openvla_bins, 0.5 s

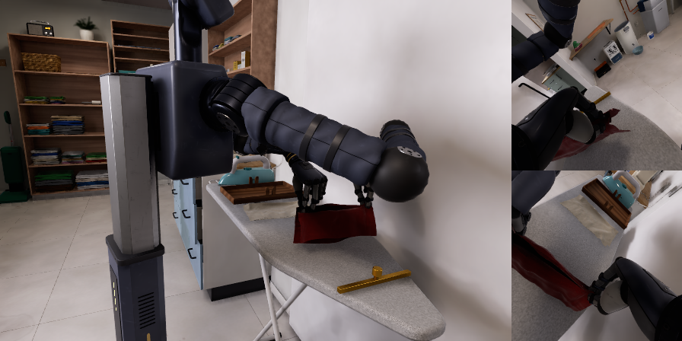R 319 96 875, 5 100 5, -39 -3 92, 0, tips 16 32 124, 21 47 124, 6 43 124, -10 43 56, -22 42 51. L 138 107 799, 5 100 5, -39 -3 92, 0, tips 15 -32 123, 24 -45 124, 5 -43 123, -10 -43 56, -22 -42 51. Base. Camera 1289, 3 -97 -23

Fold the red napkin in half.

106 151 185 92 128 112 0 128 128 128 128 128 128 128 128 128 128 128 128 128 128 128 107 153 182 93 127 112 0 128 128 128 128 128 128 128 128 128 128 128 128 128 128 128 128 128 128
